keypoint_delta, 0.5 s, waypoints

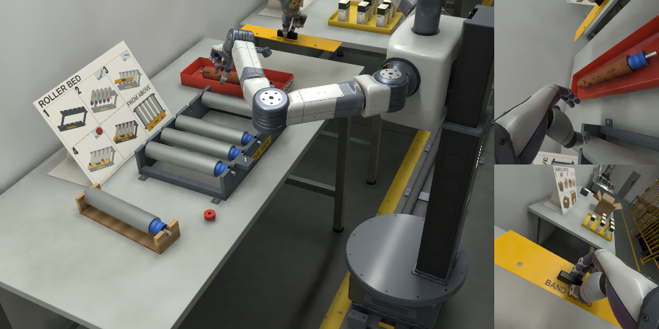R 103 888 1968, -18 98 10, 47 0 88, 9, tips 15 34 124, 24 58 125, 6 58 125, -10 43 56, -22 41 51. L -134 900 1695, -39 92 7, 12 13 -98, 61, tips 15 -9 124, 24 -85 126, 6 -85 126, -10 -40 66, -21 -39 59. Base. Camera 1032, -3 60 80, 100 5 0

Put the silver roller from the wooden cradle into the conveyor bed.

R500499500506501507497501491t502515495i499493498m499491496r500500500l500500500 L467496410548509498494505471t500501500i500500500m500501500r500500500l500500500 B500500500
